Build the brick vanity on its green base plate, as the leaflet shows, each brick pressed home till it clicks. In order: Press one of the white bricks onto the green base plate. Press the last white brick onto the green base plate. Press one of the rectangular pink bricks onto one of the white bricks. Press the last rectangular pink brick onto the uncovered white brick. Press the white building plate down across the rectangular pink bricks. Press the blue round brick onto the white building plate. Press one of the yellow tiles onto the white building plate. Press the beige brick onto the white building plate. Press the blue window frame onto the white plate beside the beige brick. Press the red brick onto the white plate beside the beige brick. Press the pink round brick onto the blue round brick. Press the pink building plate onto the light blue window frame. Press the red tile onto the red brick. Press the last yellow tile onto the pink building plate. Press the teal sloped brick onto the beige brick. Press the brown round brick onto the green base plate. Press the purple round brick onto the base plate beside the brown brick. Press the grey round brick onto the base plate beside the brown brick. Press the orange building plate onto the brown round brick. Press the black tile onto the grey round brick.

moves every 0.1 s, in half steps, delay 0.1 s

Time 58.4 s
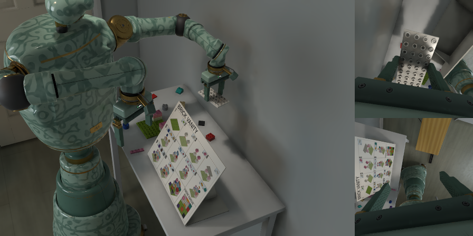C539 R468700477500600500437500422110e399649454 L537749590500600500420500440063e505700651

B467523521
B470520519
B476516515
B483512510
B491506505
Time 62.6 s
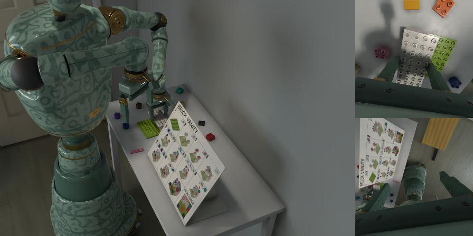C539 R469700502500600500443500418110e401649476 L480813630501600500411501454063e477716688

hold
hold
L498492502
L498480502
L502478498
L507488493
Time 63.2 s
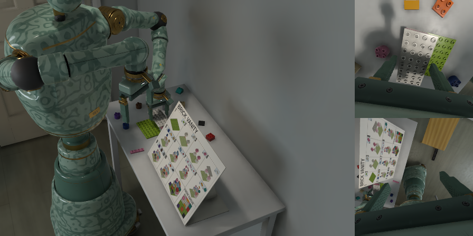C539 R469700502500600500443500418110e401649476 L480811630501600500411501454073e477714689

L512496483500500500460
L518500474500500500460
L523500468500500502460
L523500468500500502463
L520498474
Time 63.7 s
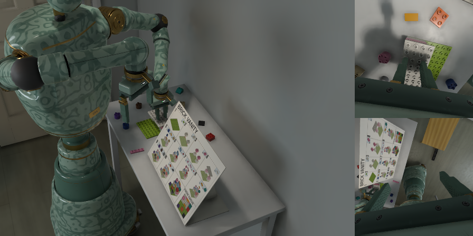C539 R469700502500600500443500418110e401649476 L483810626501600500411501454028e479717686

L514498481
L509500487
L503504494
L500508500
L498512502
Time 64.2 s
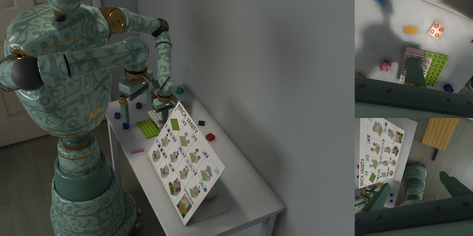C539 R469700502500600500443500418110e401649476 L488810620500600500411500454000e480721683

L498516500
L498522500
L498524500
L498522502
L498516502
